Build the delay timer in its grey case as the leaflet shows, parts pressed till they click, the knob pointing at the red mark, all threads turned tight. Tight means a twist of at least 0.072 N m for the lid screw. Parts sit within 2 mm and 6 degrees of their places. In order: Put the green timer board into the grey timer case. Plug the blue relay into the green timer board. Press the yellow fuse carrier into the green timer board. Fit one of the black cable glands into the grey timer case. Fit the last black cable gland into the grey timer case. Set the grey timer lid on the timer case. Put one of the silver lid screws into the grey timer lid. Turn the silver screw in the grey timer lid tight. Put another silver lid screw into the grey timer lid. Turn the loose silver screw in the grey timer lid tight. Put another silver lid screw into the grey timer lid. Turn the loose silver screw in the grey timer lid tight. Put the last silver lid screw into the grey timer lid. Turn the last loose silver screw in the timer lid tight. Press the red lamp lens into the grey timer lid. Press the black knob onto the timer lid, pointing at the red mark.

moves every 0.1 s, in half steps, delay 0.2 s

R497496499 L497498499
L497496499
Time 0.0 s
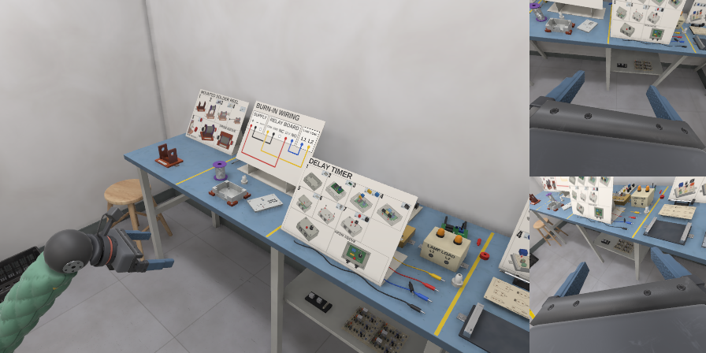C530 R589652333508545589600499492110e626710199 L432647423563550560565509424110e315710363

R499490498e503488501 L497490499e503496501
R498482496e502482499 L496484497e503490501
R498476496e502474499 L496478497e502482499
R496470497e503468501 L496472497e502476499
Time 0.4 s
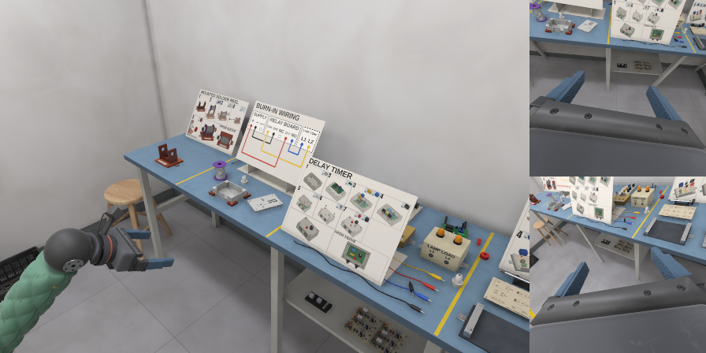C530 R590650333508546589600499492110e626708199 L432646423562550560565509424110e316709363

R497464499e503462501 L497464499e504470500
R497456499e503454501 L499458498e504464500
R497452499e503450501 L499454498e503458501
R496448497e505446502 L497448499e504456503
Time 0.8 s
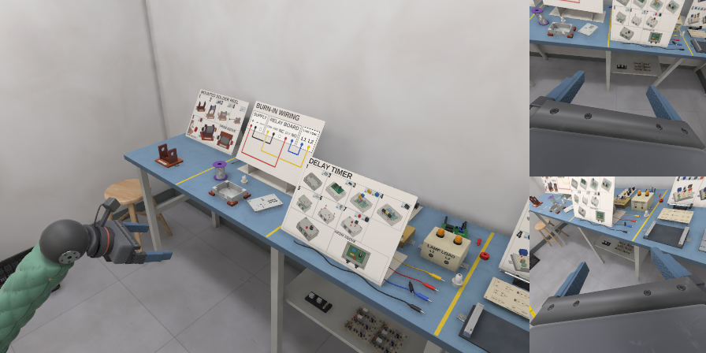C530 R589643333508546589600499492110e626701199 L432639423563550560565509424110e316702363

R498440496e509438504 L497440499e506452508
R499446498e506444503 L496448497e505456504
R497452499e503448501 L496454497e503460501
R497452499e503448501 L497452499e503458501
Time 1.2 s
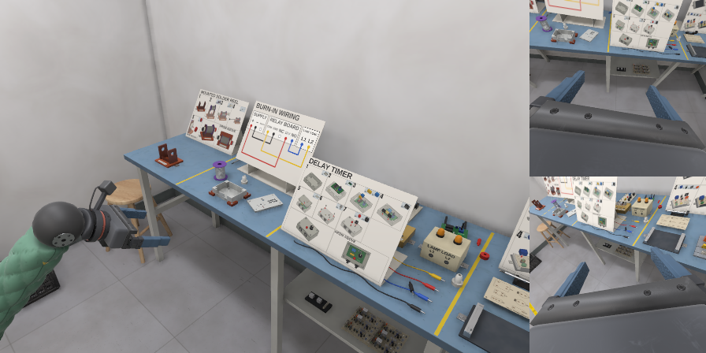C530 R590633333508546589600499492110e626690199 L432628423562550560565509424110e316692364

R496450497e503448501 L497452499e504458503
R496454497e503450501 L496454497e504460503
R496456497e502452499 L496456497e503462501
R499454498e503452501 L497456499e503462501
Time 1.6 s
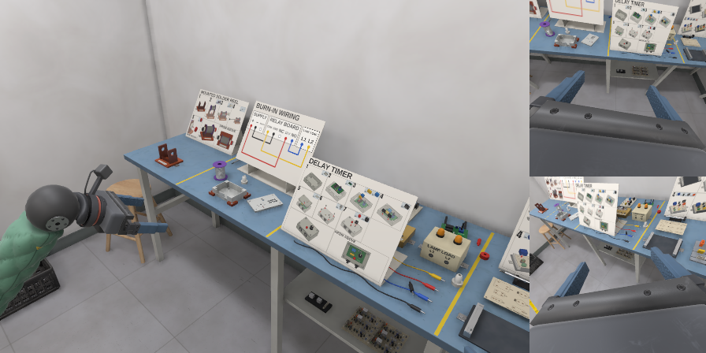C530 R589623333508546589600499492110e626681199 L432619423562550560565509424110e316682364

R499454498e503452501 L497456499e504462500
R497454499e503450501 L499454498e505460502
R496452497e503448501 L498452496e504456503
R496454497e503450501 L496454497e503460501
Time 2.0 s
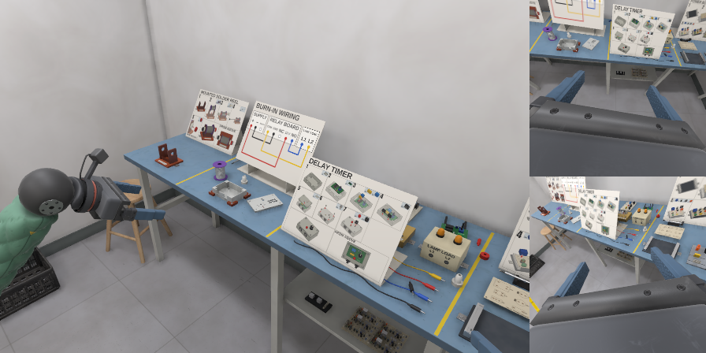C530 R590615333508546589600499492110e626674199 L432611423562550560565509424110e316676364

R496454497e503450501 L496456497e503462501
R496456497e503452501 L497458499e503462501
R496458497e503454501 L497458499e503464501
R497456499e503452501 L496456497e504464500
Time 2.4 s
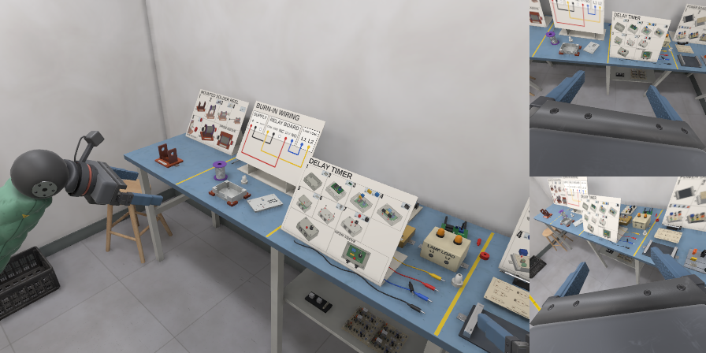C530 R589605333508546589600499492110e626663199 L432601423562550560565509424110e316664364

R499452498e503448501 L496454497e504460500
R498448496e504444500 L496450497e504456503
R496452497e504448500 L497454499e504458503
R496454497e503450501 L497456499e504460500
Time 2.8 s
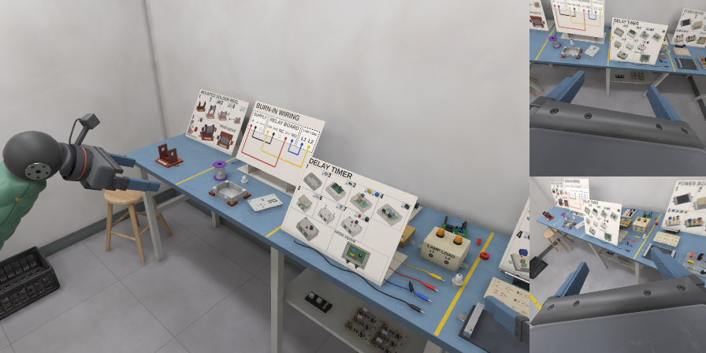C530 R590596333508546589600499492110e626654199 L432591423562550560565509424110e316655364

R497454499e503450501 L497454499e504460500
R497452499e503448501 L496452497e505458502
R496450497e503446501 L496452497e504458503
R496452497e504448500 L496454497e503458501
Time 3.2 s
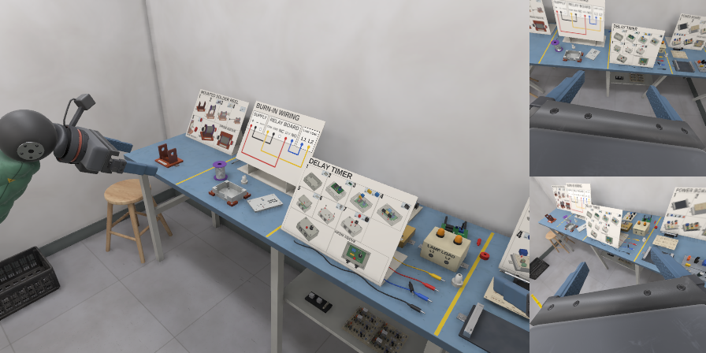C530 R590586333508546589600499492110e626644199 L432582423562550560565509424110e316645364

R496452497e504448500 L496454497e504458503
R496454497e503450501 L496454497e505460502
R496452497e503448501 L497452499e505458502
R496452497e503446501 L497452499e505458502
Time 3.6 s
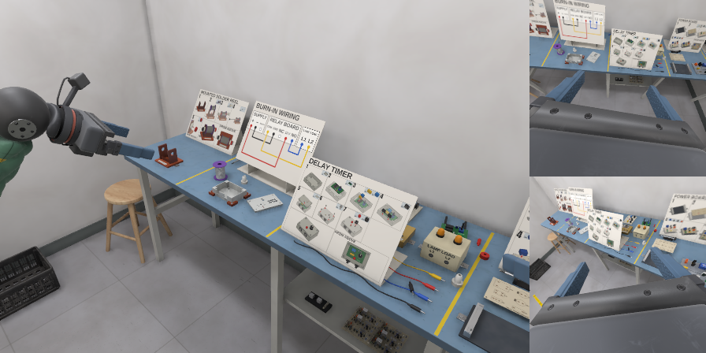C530 R589577333508545589600499492110e626635199 L432572423562550560565509424110e316636364

R498448496e505444502 L496450497e504456503
R498454496e505450502 L496456497e503460501
R497456499e505452502 L496458497e505464502
R497456499e503450501 L496456497e505462502
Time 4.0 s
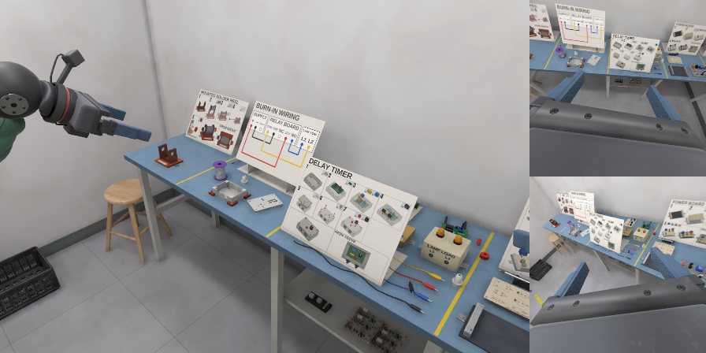C530 R590568333508546589600499492110e626626199 L432563423562550560565509424110e316626364

R496452497e504446500 L496452497e505458502
R496454497e503448501 L496454497e505460502
R496458497e503452501 L496460497e504464500
R496462497e500458500 L497464499e503466496
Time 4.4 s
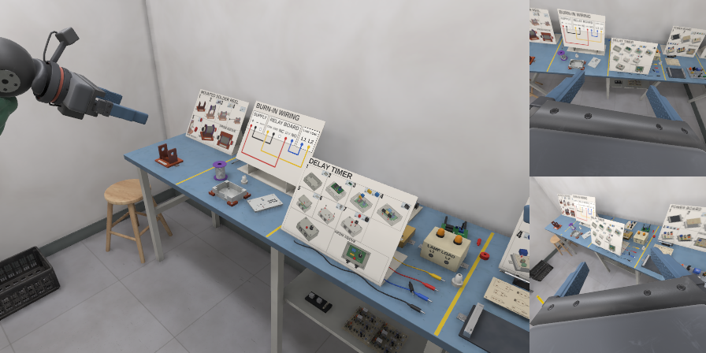C530 R590559333508546589600499492110e626617199 L432554423562550560565509424110e316618364

R496470497e499464498 L497472499e501472497
R496478497e502472499 L496478497e504482498
R496484497e505478502 L496484497e505490502
hold
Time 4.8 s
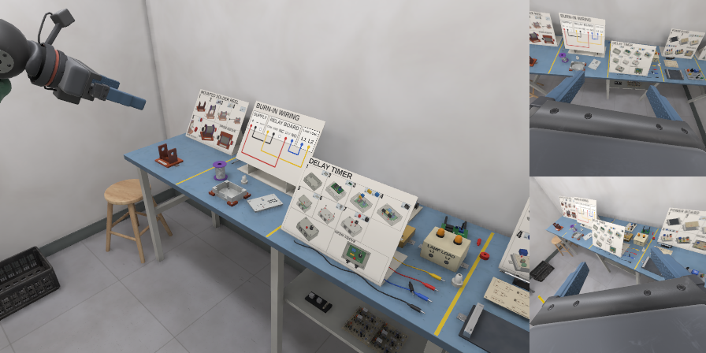C530 R589553333508546589600499492110e625611198 L432548423562550560565509424110e315611363

hold
hold
hold
hold
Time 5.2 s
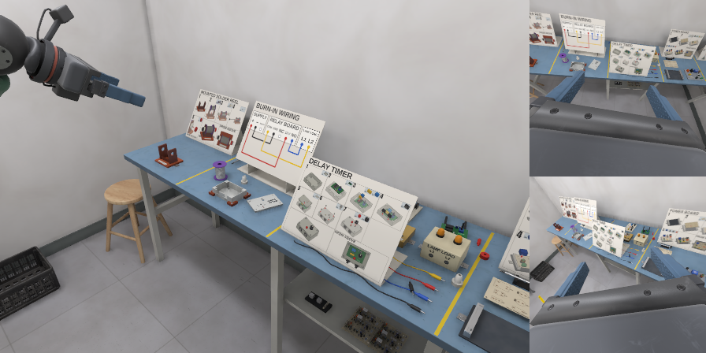C530 R590552333508546589600499492110e625610199 L433548423562550560565509424110e315610363

B501501500
B503502499
B505504498
B508506497
B510507496
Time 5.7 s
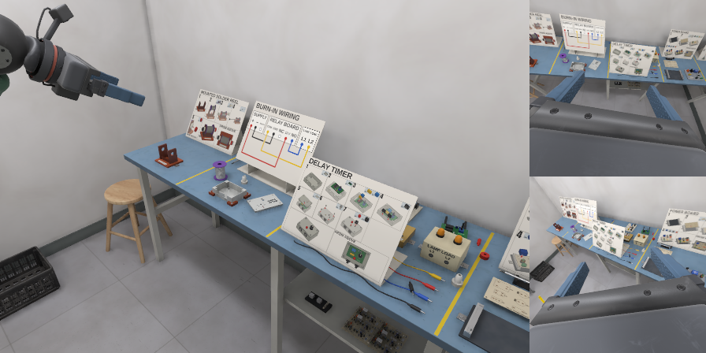C530 R589552333508545589600499492110e625610199 L433547423563550560565509424110e315610364

B512509495
B515511495
B517513494
B519514493
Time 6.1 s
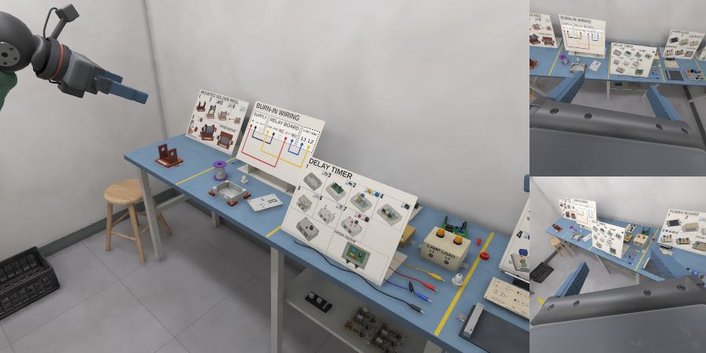C530 R589552337509546589600499490110e622610203 L433548429563550559564509423110e315610372

B522516492
B524517491
B526519490
B528520490
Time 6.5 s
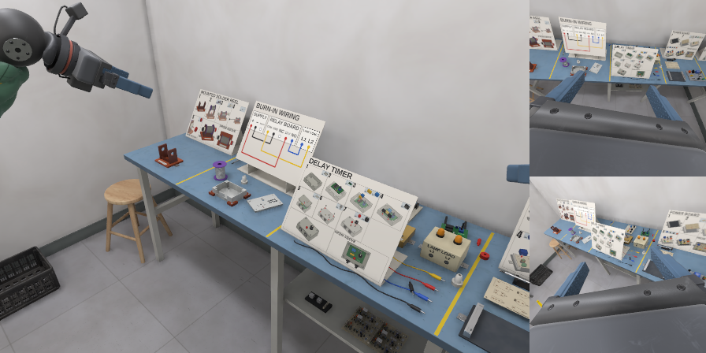C530 R587552343511545588599499488110e618610209 L433547439565550557562509422110e314610385

B530522489
B531523488
B534525487
B534525487
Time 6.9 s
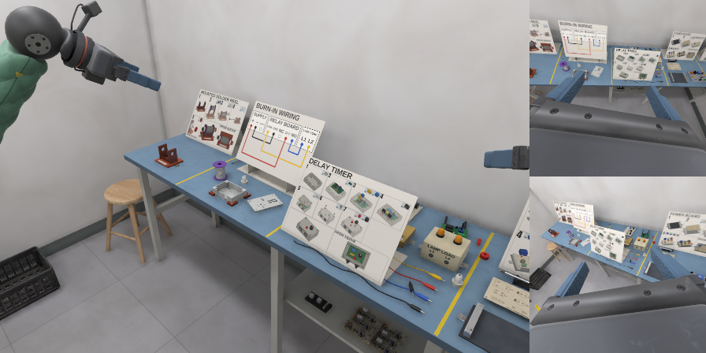C530 R585552353514546588599499485110e611610218 L435548453566550555560509420110e314610404

B537526487
B538528486
B539529485
B540529485
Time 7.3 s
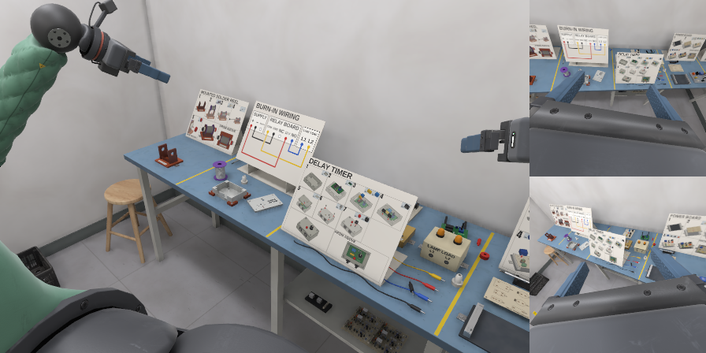C530 R583552364517545587598499481110e604610229 L437547470568550553557509418110e314610426

L495496496 B542530485
B542530485
B544531484
B546533483
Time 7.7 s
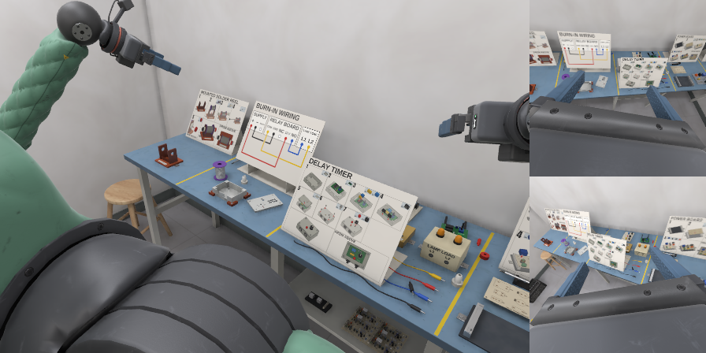C530 R582552378521546587597499477110e596610241 L440548490571550550553509416110e315610451

B544532483
B545533483
B546534483
B546533483
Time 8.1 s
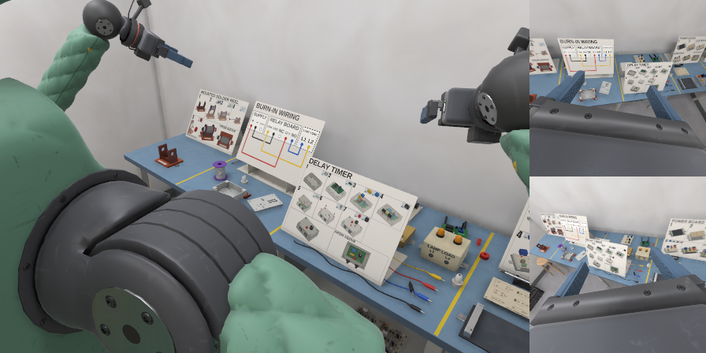C530 R581552393525546585596499472110e588610256 L445548512573550546548509413110e318610480

B547534483
B547534483
B548534482
B547533483
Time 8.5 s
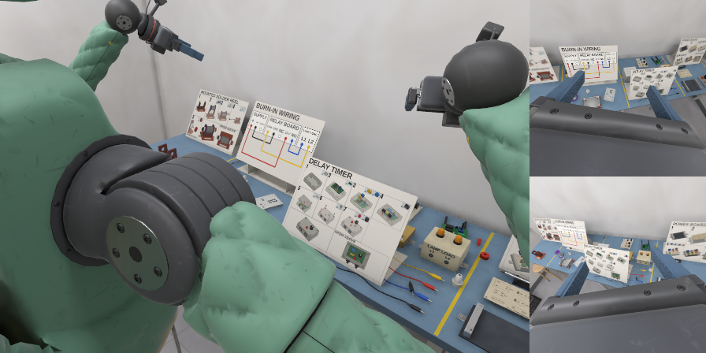C530 R580552408529545584595499467110e581610271 L450547534575550542544509411110e323610509

B546533483
B545532484
B545532484
B543532484
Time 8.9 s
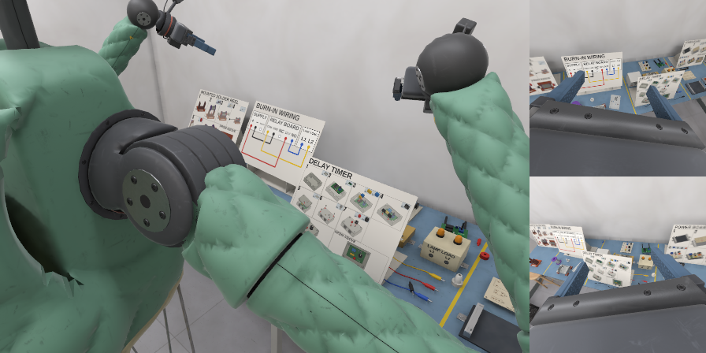C530 R581552424534546582593499463110e575610287 L458548556577551538539509409110e329610537

B542531484
B542530484
B541530485
B540529485
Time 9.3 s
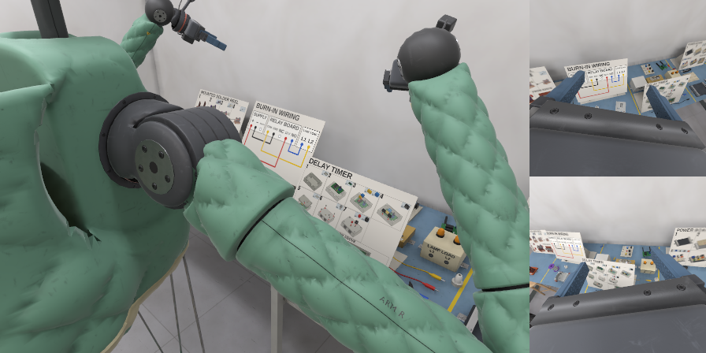C530 R582552438538545581591499458110e569610302 L465547576579550535535509407110e336610563

B539528485
B538527486
B536526487
B535525487
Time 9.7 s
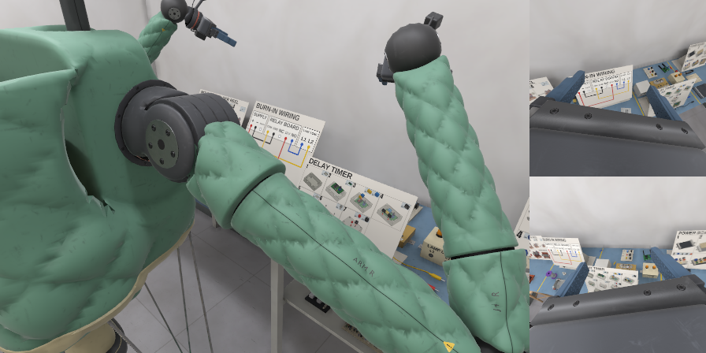C530 R584552451541546579589499454110e565610315 L473548594581550531531509405110e343610586

B533524487
B531523489
B528521490
B527519490
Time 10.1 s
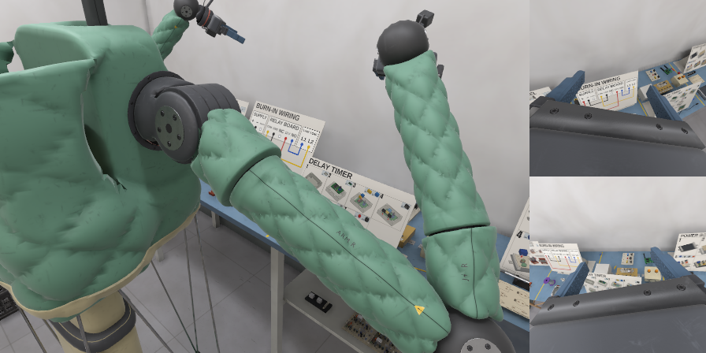C530 R586552463544546577587499451110e562610327 L480548610582550528527509404110e349610606

B525518490
B523517492
B521516492
B518513493
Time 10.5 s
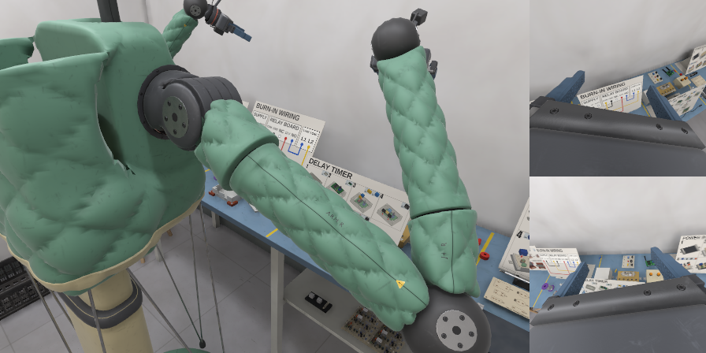C530 R587552471546546576586499448110e560610336 L486547621582550526525509404110e355610621

B517512494
B514511495
B512509495
B509507496
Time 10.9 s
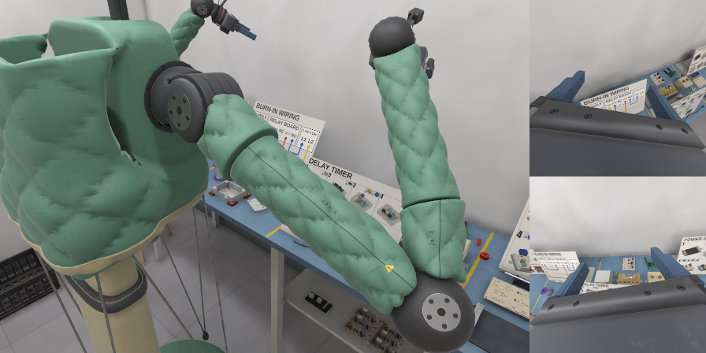C530 R589552477548546575585499447110e558610342 L490547629583550524523509403110e359610631

B507505498
B505503499
hold
hold
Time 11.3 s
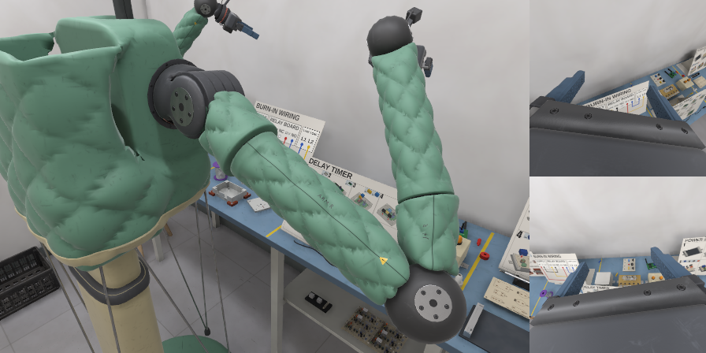C530 R589552480548546575584499446110e558610345 L492548633583550523522509403110e361610635

hold
hold
hold
hold
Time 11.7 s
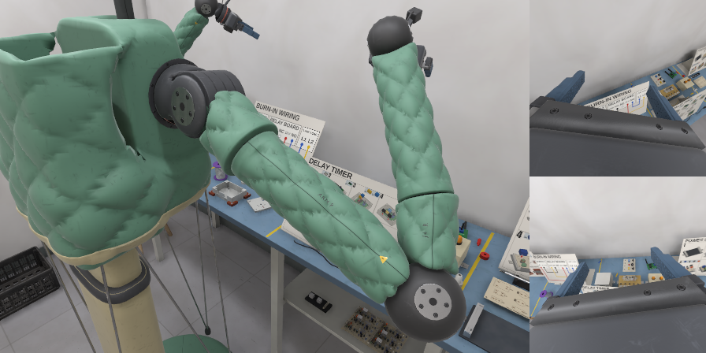C530 R589552480548545575584499446110e558610345 L493547633583550523522509403110e361610635

E502504
E510522
E520547
E528565
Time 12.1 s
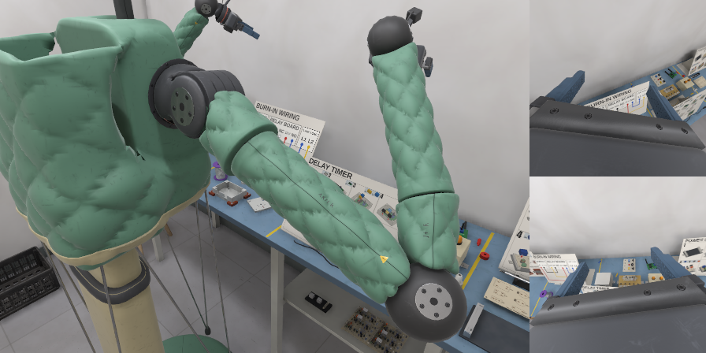C530 R589552480548546575584499446110e558610345 L493548633583550523522509403110e361610635

E526562
hold
hold
hold
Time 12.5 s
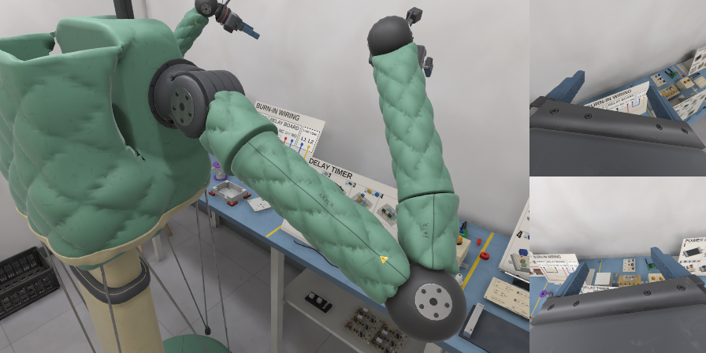C530 R589552480548546575584499446110e558610345 L493547633583550523522509403110e361610635

hold
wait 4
R497498500
R499500504
R502502507500498503500
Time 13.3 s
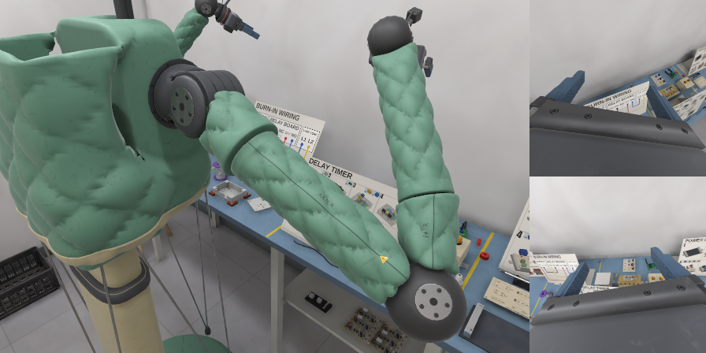C530 R590552480548546575584499446110e558610345 L493547633583550523522509403110e361610635

R504504511e510494506
R507506514500496503500e512496511
R508510518499496504500e514494512
R510512522500496506500e515492513
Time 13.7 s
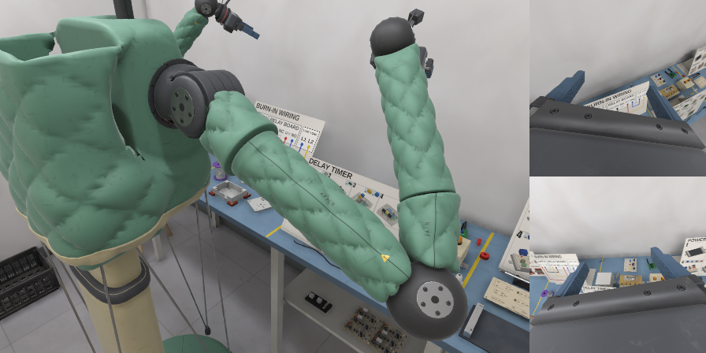C530 R591554483546546576585501448110e559610346 L493547633583550523522509403110e361610635

R510514525500496506500e517492515
R513518527499494507500e518494516
R515520532499494507500e520492520
R518524537499494507500e521492521
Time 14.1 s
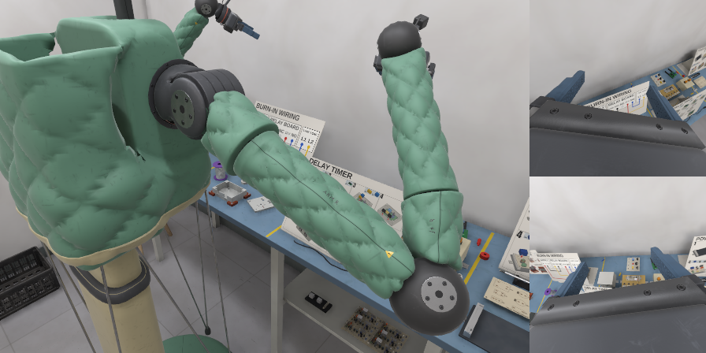C530 R594557488542549577587504450110e562610349 L493547633583550523522509403110e361610635

R518528540499492507500e521492521
R520530541499492510500e523492523
R520534544499492510500e524492527
R520536547498494509500e526490528
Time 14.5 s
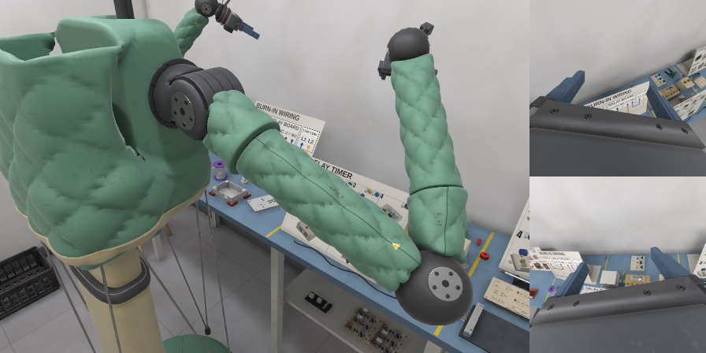C530 R599564497534552578589510455110e565610353 L493548633583550524522509403110e361610635

R520540550498492509500e526490528
R520544550496492510500e526490531
R522548551496492510500e528492532
R522550551496494510500e528490535
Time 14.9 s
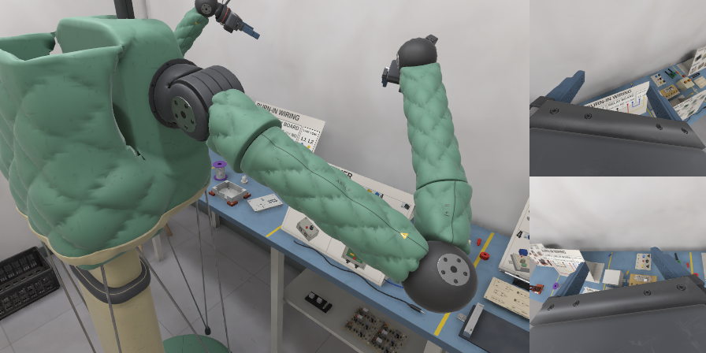C530 R605573507526556579590515460110e570609359 L493548633583550523522509403110e361610635

R522556551495494509500e528492535
R523558550495494509500e526490537
R523564550495494509500e527492539
R522564548493496508500e527492539
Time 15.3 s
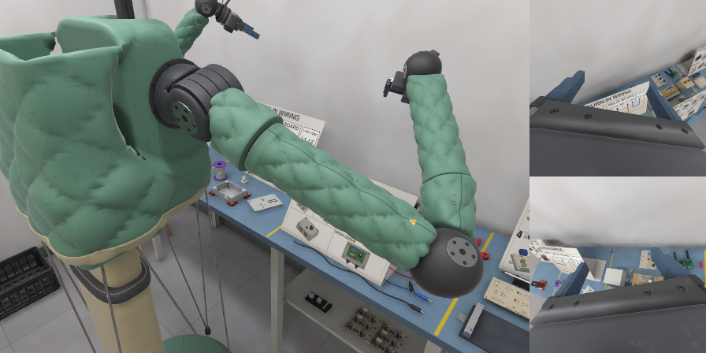C530 R610586519518560578591521463110e575606364 L493548633583550524522509403110e361610635

R523570547493496508500e527492542
R525572544493496508500e527492542
R525576538492496506500e525492541
R526574534490498505500e525490544
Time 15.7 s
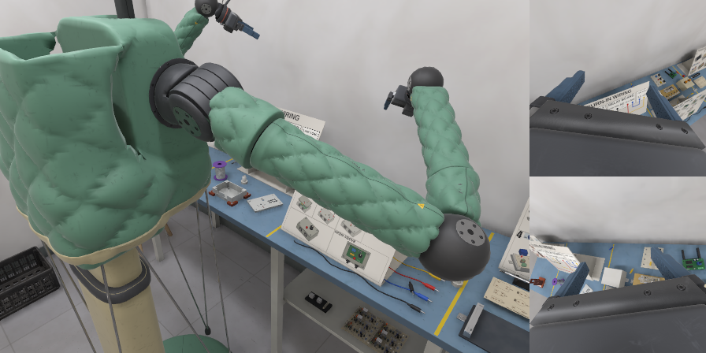C530 R616601529511565575590524465110e580602370 L493547633583550524522509403110e361610635

R527576529490500505500e524488542
R530578524490500505500e524486540
R531578516489500504500e522488538
R533578511489500501500e521488537
